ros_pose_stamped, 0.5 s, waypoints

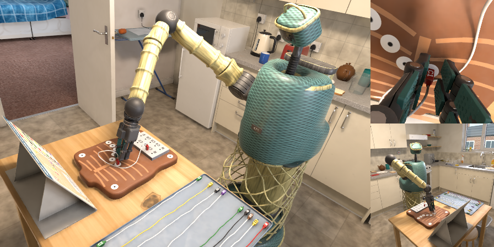R 764 -304 78, 27 3 -96, -10 99 0, 19. Base. Camera 1241 535 846, -61 -60 -51, -75 65 12
pose: {position: {x: 0.7637, y: -0.3040, z: 0.0784}, orientation: {x: -0.051, y: 0.989, z: 0.008, w: 0.138}}
gripper: {position: 0.0193}
base: {forward: 0.0000, left: 0.0000, turn_left: 0.000}

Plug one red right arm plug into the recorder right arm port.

pose: {position: {x: 0.7438, y: -0.2643, z: 0.1572}, orientation: {x: -0.051, y: 0.997, z: 0.005, w: 0.049}}
